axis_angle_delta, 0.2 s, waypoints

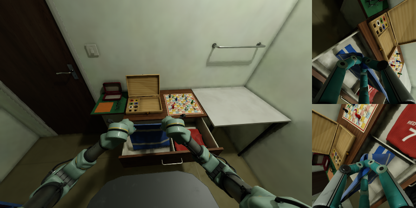R 536 -111 320, 71 0 -70, -70 0 -71, 0, tips 0 -3 147, 6 4 149, -11 8 148. L 534 125 320, 71 0 -71, 71 0 71, 2, tips 0 4 147, 7 -8 147, -10 -6 147. Base. Head -5 40. Camera 110 -7 847, 76 -7 -65, -9 -100 0

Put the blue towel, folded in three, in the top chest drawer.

right position: -0.8 0.0 -0.8; rotation: 0.08 1.00 -0.01 0.9; gripper: 5.5; thumb: 0.0 3.3 -2.8; index: -4.3 -2.5 -4.8; middle: 4.1 -2.6 -4.1
left position: -0.8 0.0 -0.9; rotation: 0.08 1.00 0.00 1.0; gripper: 4.9; thumb: 0.0 -3.4 -2.8; index: -3.8 2.6 -4.0; middle: 3.8 2.3 -3.9
base: 0.0 0.0 0.1
head: 0.7 1.0
